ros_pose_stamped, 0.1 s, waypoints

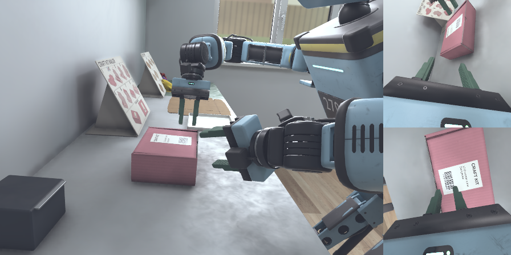R 517 -82 124, 4 42 -91, 100 -4 3, 28. L 465 196 139, 60 -73 -31, -44 1 -90, 60. Base. Camera 530 777 343, -3 -96 -27, -100 1 6
right_pose: {position: {x: 0.5166, y: -0.0816, z: 0.1239}, orientation: {x: -0.702, y: -0.679, z: -0.165, w: 0.138}}
right_gripper: {position: 0.0279}
left_pose: {position: {x: 0.4653, y: 0.1962, z: 0.1388}, orientation: {x: -0.397, y: 0.705, z: -0.579, w: 0.102}}
left_gripper: {position: 0.0602}
base: {forward: 0.0000, left: 0.0000, turn_left: 0.000}

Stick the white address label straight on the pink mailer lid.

right_pose: {position: {x: 0.4964, y: -0.1213, z: 0.1429}, orientation: {x: -0.705, y: -0.678, z: -0.160, w: 0.136}}
right_gripper: {position: 0.0390}
left_pose: {position: {x: 0.4649, y: 0.1956, z: 0.1385}, orientation: {x: -0.401, y: 0.706, z: -0.574, w: 0.099}}
base: {forward: 0.0003, left: 0.0000, turn_left: 0.000}
